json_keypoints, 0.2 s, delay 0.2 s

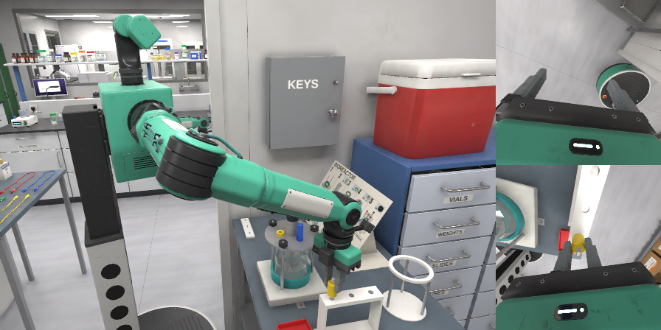R 390 -665 181, -1 -1 -100, 13 -99 1, 24. L 482 626 131, 0 0 -100, 0 -100 0, 110. Base. Camera -71 -1137 736, 41 84 -35, 90 -44 -2
{"right": {"points": [390.7, -664.3, 301.3, 387.0, -643.8, 181.1, 392.6, -687.1, 181.5]}, "left": {"points": [482.8, 626.0, 250.6, 482.5, 561.0, 130.7, 482.5, 691.0, 130.6]}, "base": [0.0, 0.0, 0.000]}

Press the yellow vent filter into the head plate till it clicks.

{"right": {"points": [388.0, -650.2, 339.4, 383.7, -642.2, 219.3, 390.8, -660.9, 219.5]}, "left": {"points": [482.4, 626.5, 250.5, 482.1, 561.4, 130.6, 482.1, 691.4, 130.5]}}
